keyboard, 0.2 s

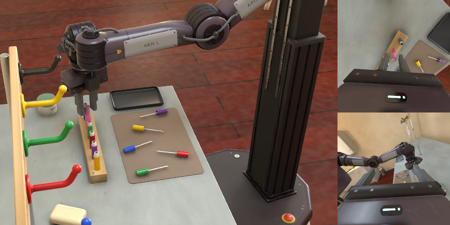R -202 588 1483, 35 7 -93, -87 39 -30, 110. L -190 850 1206, 1 100 0, 77 0 64, 28. Camera 1724, 2 58 81, 100 -3 0

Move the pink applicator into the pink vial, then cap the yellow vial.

L> a1 r14 w1 q7 j3
